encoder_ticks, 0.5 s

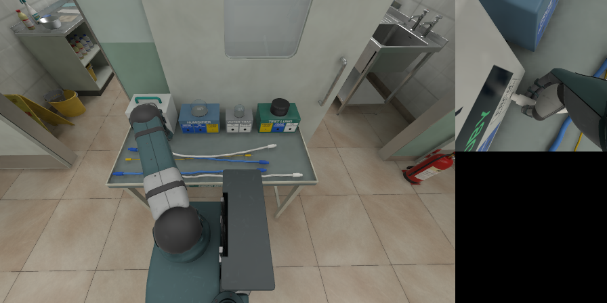R joints 66 73 66 24 129, 359 -634 38, 67 -37 -64, -69 2 -73, 15, tips 13 30 124, 23 60 125, 5 61 124. Torso joints 763. Base. Head -90 54. Camera -60 102 885, 0 -58 -81, -100 0 0
2800,2876,2795,2318,3517,15,13,30,124,23,60,125,5,61,124,763,0,0,2048,1025,2667

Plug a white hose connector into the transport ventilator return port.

2789,2832,2896,2256,3518,1,20,59,113,21,46,119,5,48,119,763,0,0,2047,1026,2667
